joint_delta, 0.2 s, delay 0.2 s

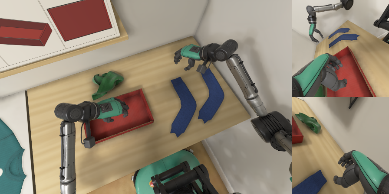R joints 39 29 -16 96 42 -75 -6, 603 -212 120, 9 3 -100, 90 43 10, 40, tips 15 19 124, 21 74 125, 4 74 125, -13 75 122, -27 77 109. L joints 38 34 -20 100 76 -95 -52, 475 160 105, -1 0 -100, -8 100 0, 40, tips 15 -19 124, 21 -75 126, 4 -74 125, -12 -75 122, -27 -77 109. Torso joints 240. Base. Camera 300 103 676, 35 -14 -93, -38 -93 0

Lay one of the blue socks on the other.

R395481659517355448580499t500500500i500499500m500500501r500500500l500500500 L501500500501500499501501t500500500m500499500r500500500l500500500 B500500500
